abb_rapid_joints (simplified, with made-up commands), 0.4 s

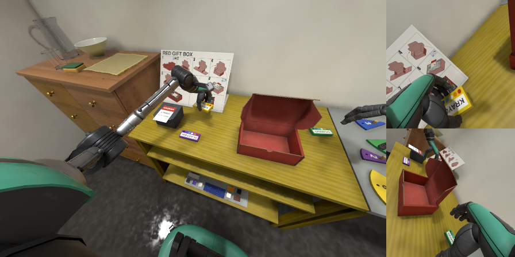R joints 47 50 -12 81 88 -79 -49, 593 -337 879, 13 16 -98, 59 78 21, 89, tips 15 -5 124, 21 99 125, 4 99 125, -12 99 122, -28 99 105. L joints 56 35 -35 88 42 -71 13, 654 204 825, 3 -1 -100, -97 25 -3, 48, tips 15 -13 124, 21 -76 125, 4 -76 125, -13 -76 122, -27 -72 109. Torso joints 180. Base. Camera 170 33 1222, 60 30 -74, 37 -92 -8
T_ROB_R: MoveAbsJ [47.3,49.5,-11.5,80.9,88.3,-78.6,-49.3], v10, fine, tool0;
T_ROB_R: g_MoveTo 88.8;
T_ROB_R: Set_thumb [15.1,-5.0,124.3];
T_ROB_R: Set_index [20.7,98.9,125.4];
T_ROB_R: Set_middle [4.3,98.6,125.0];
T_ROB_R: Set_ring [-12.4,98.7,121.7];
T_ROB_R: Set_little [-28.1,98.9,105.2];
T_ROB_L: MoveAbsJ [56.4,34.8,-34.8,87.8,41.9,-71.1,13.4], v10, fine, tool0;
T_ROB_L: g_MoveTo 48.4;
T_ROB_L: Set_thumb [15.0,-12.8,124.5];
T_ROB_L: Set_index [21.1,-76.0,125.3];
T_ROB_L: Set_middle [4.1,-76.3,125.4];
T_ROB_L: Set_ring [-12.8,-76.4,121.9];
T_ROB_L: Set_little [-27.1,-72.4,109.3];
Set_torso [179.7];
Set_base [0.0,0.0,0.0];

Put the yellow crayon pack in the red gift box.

T_ROB_R: MoveAbsJ [47.3,49.5,-11.6,80.9,88.3,-78.6,-49.4], v10, fine, tool0;
T_ROB_R: g_MoveTo 88.1;
T_ROB_R: Set_thumb [14.9,-4.3,124.8];
T_ROB_R: Set_index [20.8,99.6,125.5];
T_ROB_R: Set_middle [4.3,99.3,125.0];
T_ROB_R: Set_ring [-12.4,98.8,121.7];
T_ROB_R: Set_little [-28.2,99.1,105.5];
T_ROB_L: MoveAbsJ [51.0,34.5,-38.3,106.6,32.2,-81.2,32.7], v300, fine, tool0;
T_ROB_L: g_MoveTo 33.7;
T_ROB_L: Set_thumb [15.4,-26.5,122.3];
T_ROB_L: Set_index [21.0,-68.4,124.3];
T_ROB_L: Set_middle [4.2,-71.8,124.5];
T_ROB_L: Set_ring [-12.7,-74.2,121.6];
T_ROB_L: Set_little [-27.2,-72.2,109.3];
Set_base [-0.1,-0.1,0.0];
